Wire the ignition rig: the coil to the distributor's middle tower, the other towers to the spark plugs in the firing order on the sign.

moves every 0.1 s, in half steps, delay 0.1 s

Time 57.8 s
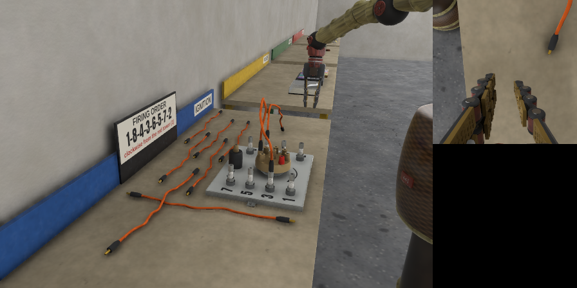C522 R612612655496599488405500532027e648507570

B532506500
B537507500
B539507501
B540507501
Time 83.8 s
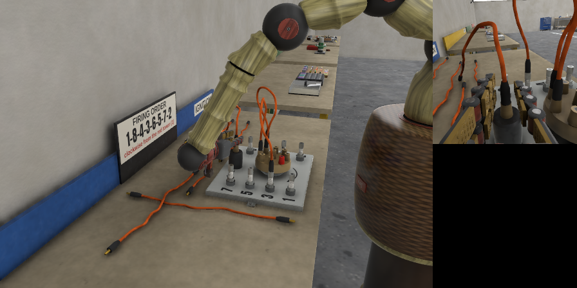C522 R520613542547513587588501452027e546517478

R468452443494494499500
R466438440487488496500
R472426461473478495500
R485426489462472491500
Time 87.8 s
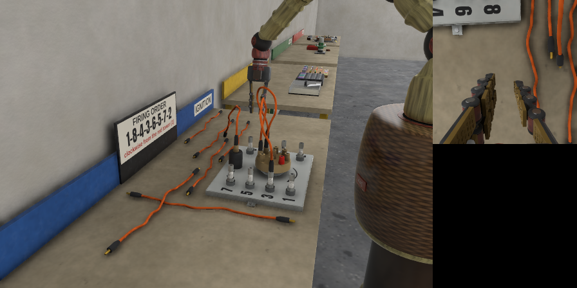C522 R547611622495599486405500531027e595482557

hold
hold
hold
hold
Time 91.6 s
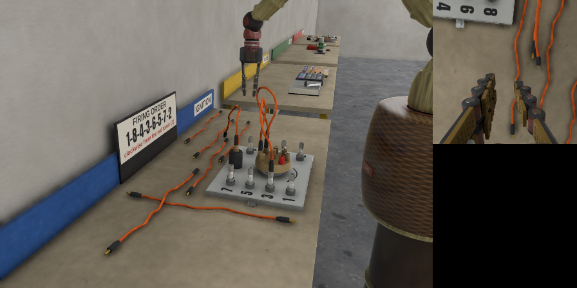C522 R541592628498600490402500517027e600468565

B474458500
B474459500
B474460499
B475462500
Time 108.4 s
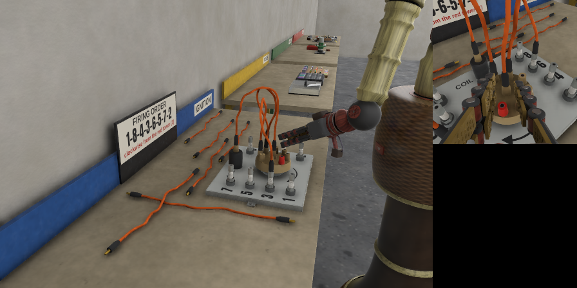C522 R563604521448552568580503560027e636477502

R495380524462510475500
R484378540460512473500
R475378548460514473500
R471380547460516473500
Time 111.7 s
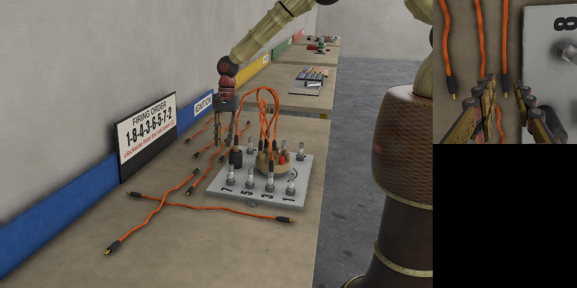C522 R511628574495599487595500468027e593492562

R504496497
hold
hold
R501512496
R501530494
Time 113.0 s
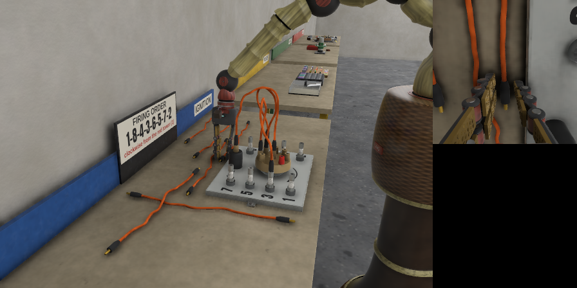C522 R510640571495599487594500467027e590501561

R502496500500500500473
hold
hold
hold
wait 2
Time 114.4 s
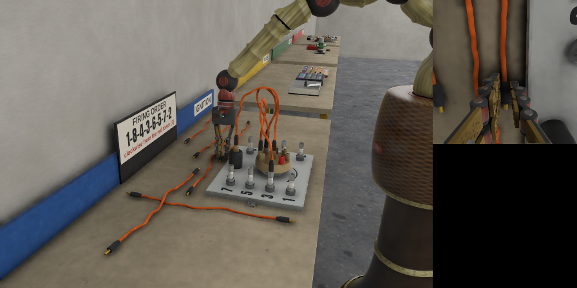C522 R510640571495599487594500467013e590501561

R504472499
R504446499
R503414504501494506500
R506400509500484510500
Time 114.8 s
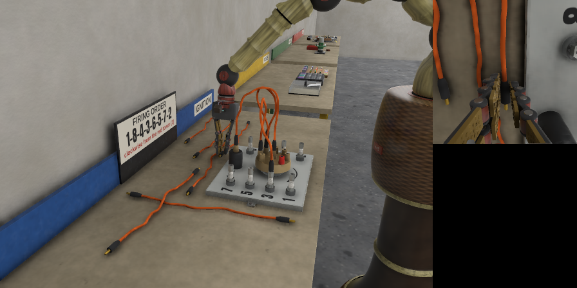C522 R510633571494599487595501468013e591496561

R508390519500470520500
R511396524502456528500
R512404530502450532500
R511410533503450534500
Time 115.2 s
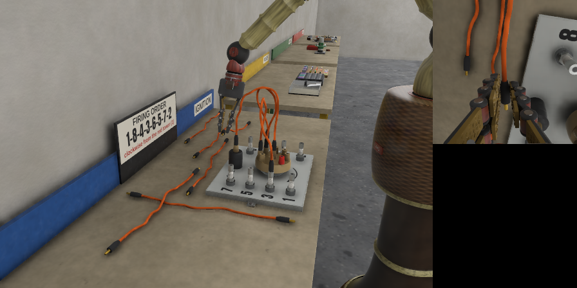C522 R512612576481597486598518492013e601479562

R515418536503452536500
R526430538504452538500
R537442542504454542500
R545454544505456544500
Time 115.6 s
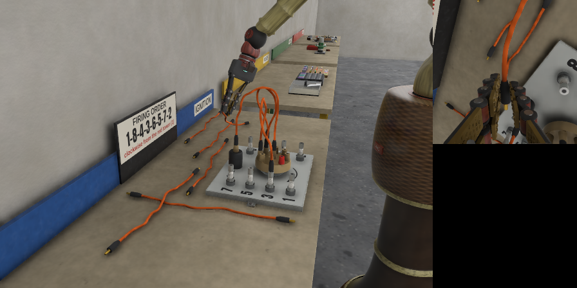C522 R516596583462590479587543525013e615468566

R555470548503460546500
R559484551504464548500
R566500554504466550500
R573508557505468554500
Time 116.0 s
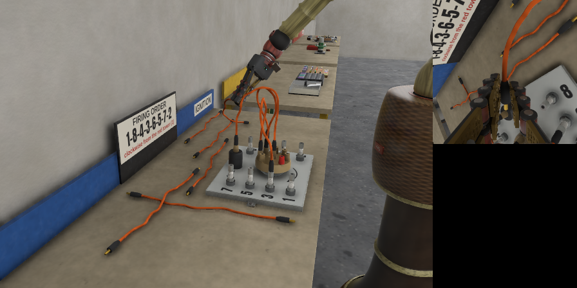C522 R527591594441574468558566547013e632469572

R579516558505470554500
R581520557503472556500e529570572
R580520551503472556500e513568585
R576520544505472556500
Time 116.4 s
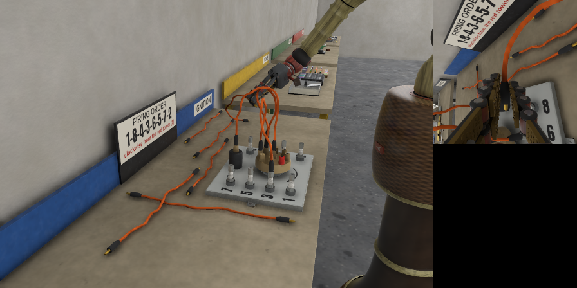C522 R544595606425549456518580557013e642482583

R571516527507470554500
R566512505509470553500
R559506478511470555500
R551500457513472555500e493564536
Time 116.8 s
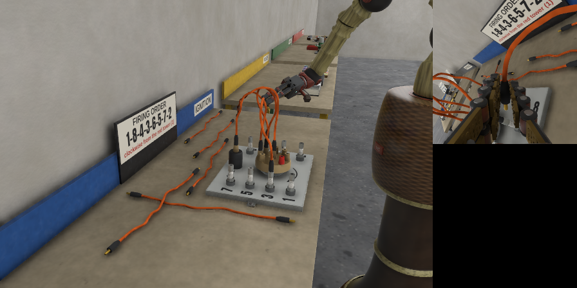C522 R557598611422522442475575561013e646498597

R541494431517472554500
R533490410519472553500e481532498
R529486390521472553500
R526486383521474553500
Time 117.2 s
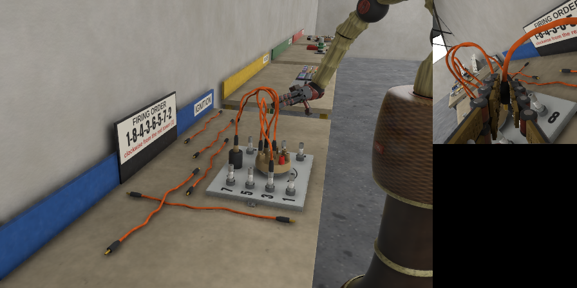C522 R565597596430502429439550561013e645507599

R523504389527472546500
R518530405536472538500
R513550432540476527500
R509560455538482515500
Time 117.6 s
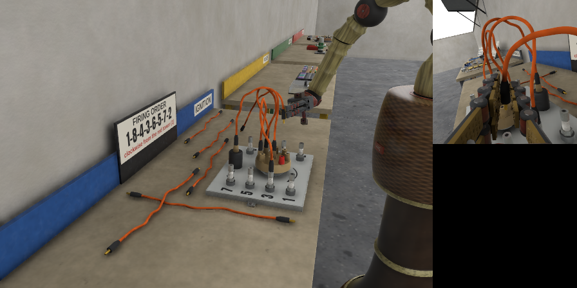C522 R568601575445500416417515554013e641510593

R507552472530486508500
R504536481522490506500
R504518489513496502500
hold
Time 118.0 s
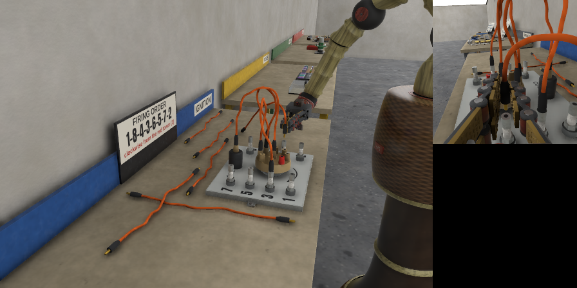C522 R569611569453512413412500548013e639513590

R502496498502500500500
R502496498
hold
R502504498502500502500
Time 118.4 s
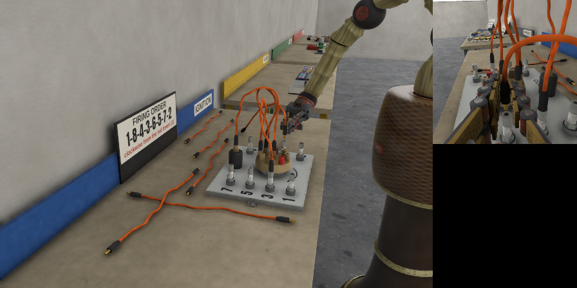C522 R569611569453514413412500548013e639512589

R502510498
R502512498
R502510498
R502510498
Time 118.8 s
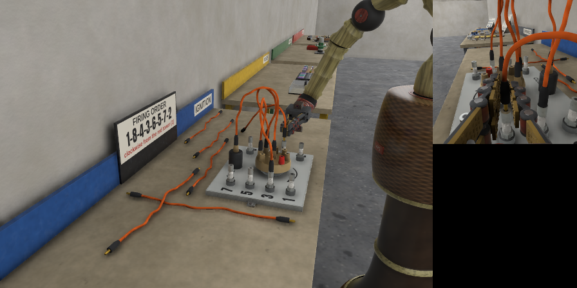C522 R569614569453514413412499548013e638514590

R504510497
R502508498
hold
hold
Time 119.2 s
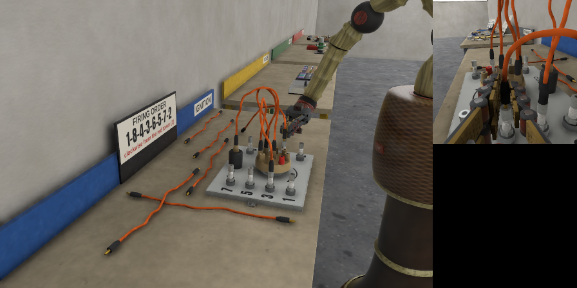C522 R569615569453513413412499548013e638516590

hold
R501514496504502499500
R501522494506502499500
R501522494
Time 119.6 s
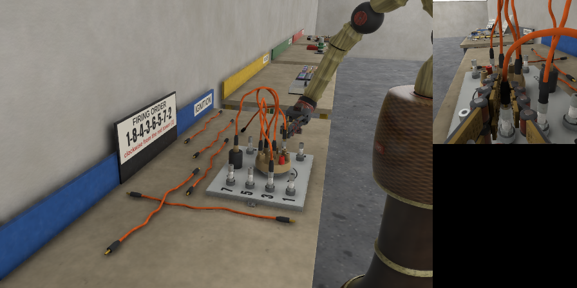C522 R569616569452513413412499548013e637517590

hold
R499518494
R499518494
R501520494
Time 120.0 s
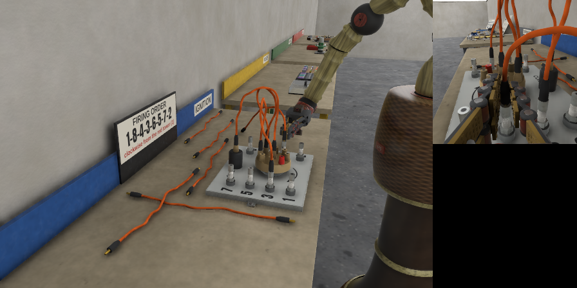C522 R569616569452513413412498548013e637518591

R501520496
R501522496
R499524494
hold
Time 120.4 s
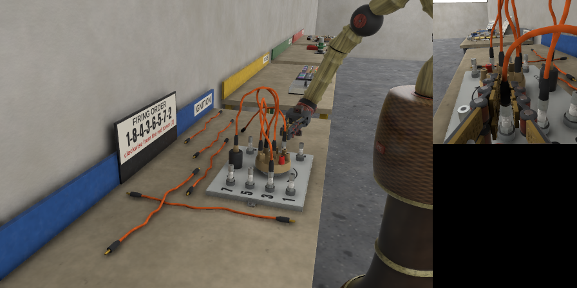C522 R569617569452512413412498548013e637519591

R499520494
R501520496
R501522496
hold
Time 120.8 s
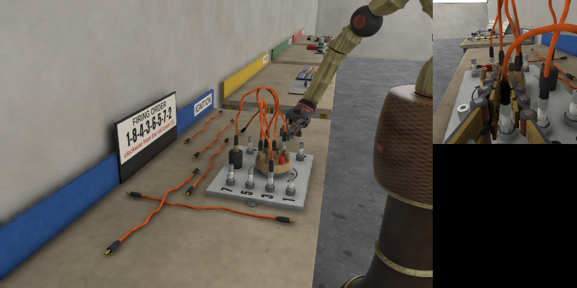C522 R569618569452512413412498548013e636520591

R499520496
R501506496507500496500
R502494498505500497500
R502492498
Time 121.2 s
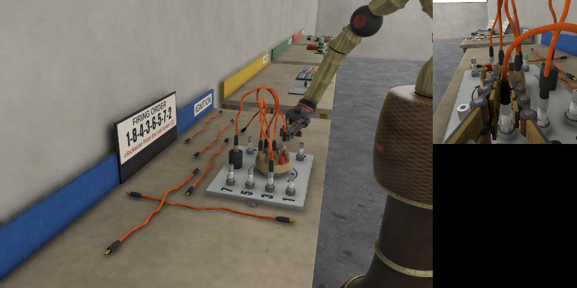C522 R569618569452513413412499548013e637519591

hold
hold
hold
hold
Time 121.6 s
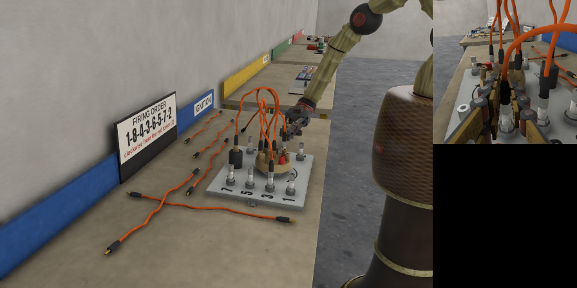C522 R569618569453515413412499548013e637517590

R502492500500500502514
hold
hold
hold
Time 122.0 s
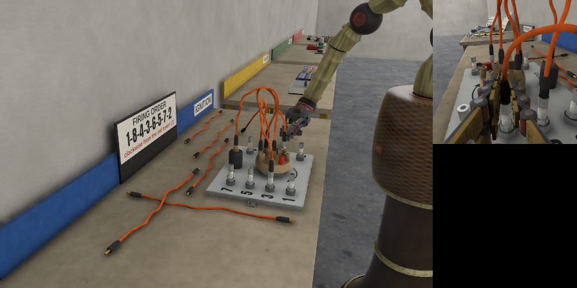C522 R569618569453515413412499548014e637517590

hold
hold
hold
hold
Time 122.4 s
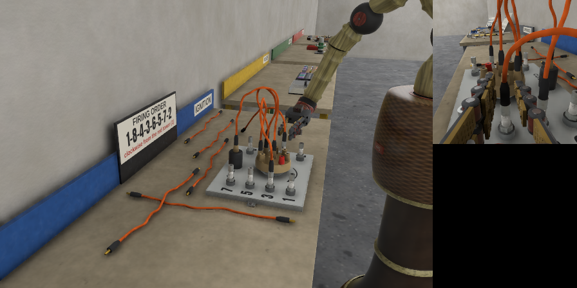C522 R569617569453514413412499548027e637517590

hold
R504498497
hold
R504498497
R504498497
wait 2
R511486516
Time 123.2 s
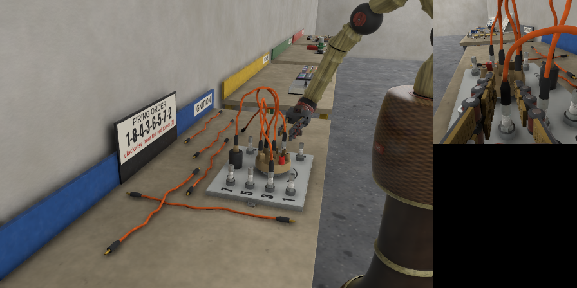C522 R569617569453514413412499548027e637517590

R524474538
R539460562506500499500
R553454571511500494500
R567450568526498487500
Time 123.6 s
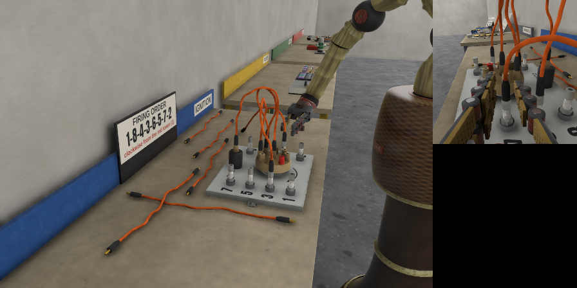C522 R574613576452516413412498548027e641514593

R575454560540494478500
R558458566552488475500
R530468578556482476500
R490482594555474479500
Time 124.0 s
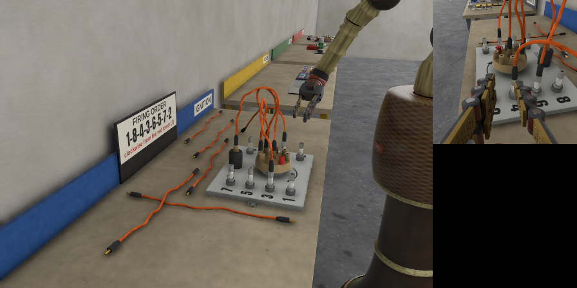C522 R587605590458543420411498545027e652494590

R460492608551470480500
R441496614550468484500
R432498611551466488500
R427496602551464492500
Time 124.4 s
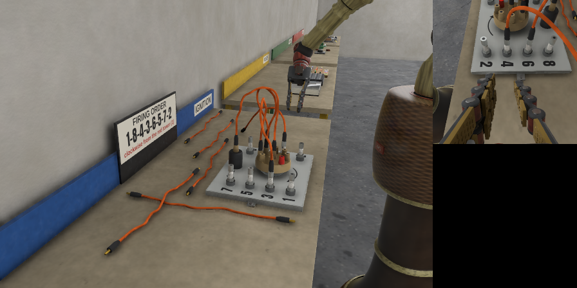C522 R582603612481574436404498526027e645487591

R420494600552464496500
R415494596553464498500
R414498591553466500500
R428516569545472501500
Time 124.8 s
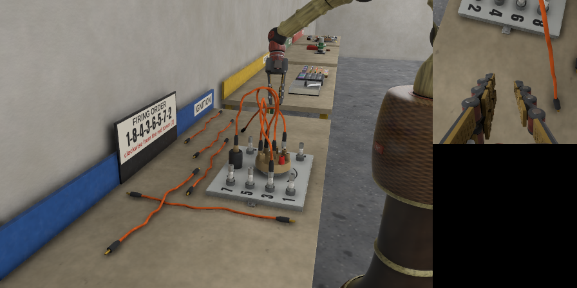C522 R566602634498593463400498500027e632490593

R448536545533478504500
R475544519519488502500
R491538504
R499522496
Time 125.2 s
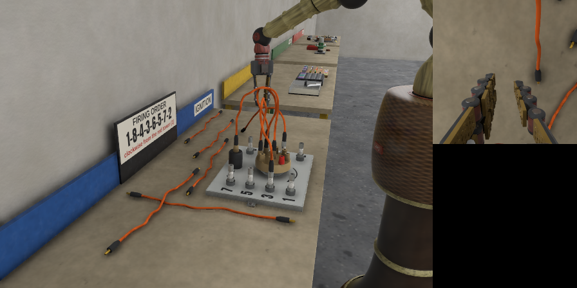C522 R555610646503599486401500484027e624497592

R501506496
hold
Re480468514
hold
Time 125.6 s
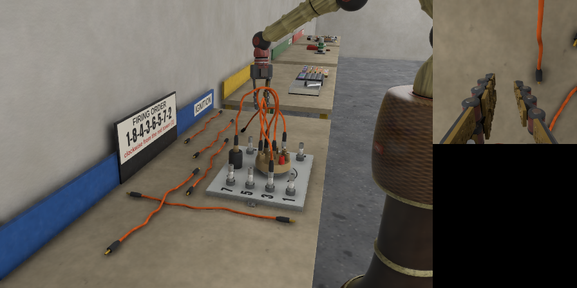C522 R554612645502599486401500484027e624497592

hold
hold
R502494498
hold
hold
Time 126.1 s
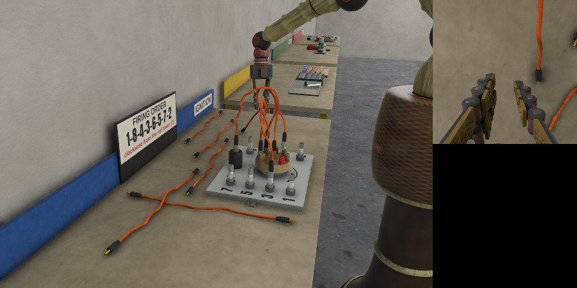C522 R554612645502599486401500484027e624497592

R502496498
hold
R497500496500498502500
R486508493502494502500
R473518489504490501500
R460528485506484501500
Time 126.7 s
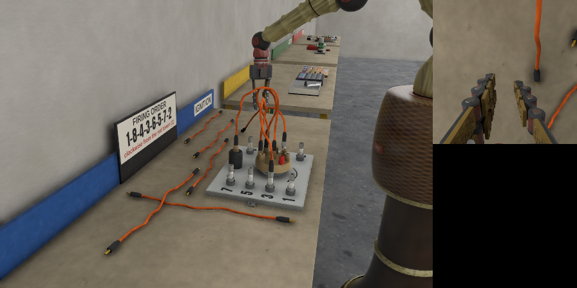C522 R553613645502599487402499482027e623498592

R452536483506482501500e460550496
R445540482507480503500
R449546482507482503500
R458548484505484503500
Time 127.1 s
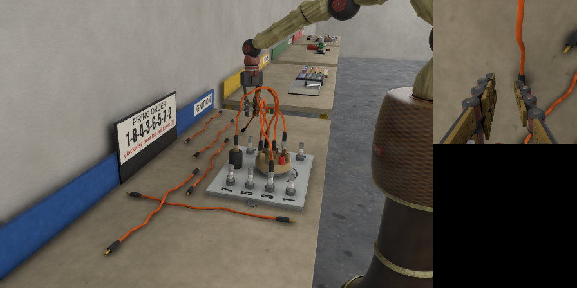C522 R543621642503600491405500470027e616506591

R475554487503490504500e468546502
R492552491e479536506
R501540496e485526505
R507528495
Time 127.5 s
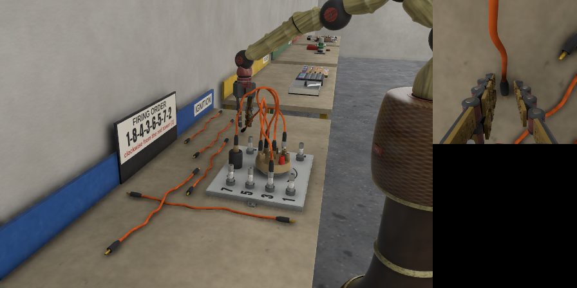C522 R536632640503600493407500462027e610514591

R503514495
R502502498
R502498498502500500500
hold
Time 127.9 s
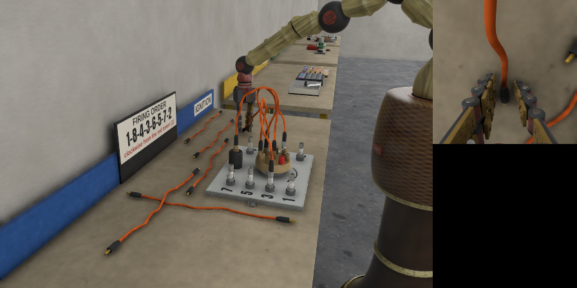C522 R536637640502600494407499463027e609516591

hold
R504496499500500500473
hold
hold
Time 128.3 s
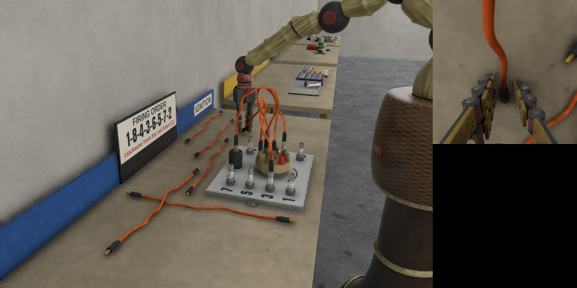C522 R536637640502600494407500463027e609516591

hold
hold
hold
hold
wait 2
